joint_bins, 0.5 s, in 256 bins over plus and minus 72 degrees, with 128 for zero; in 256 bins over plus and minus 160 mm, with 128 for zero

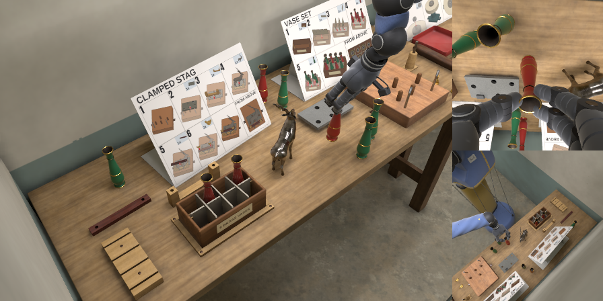R joints 96 66 -122 132 -64 -37 78, 591 -399 1003, 36 -11 -93, 30 95 0, 14, tips 0 -19 176, 15 18 177, -15 18 177. Torso joints 889. Base. Camera 280 538 1748, 45 -56 -70, -81 -58 -5

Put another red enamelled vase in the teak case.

137 104 135 136 114 143 148 0 128 128 128 128 128 128 128 128 128 128 128 128 128
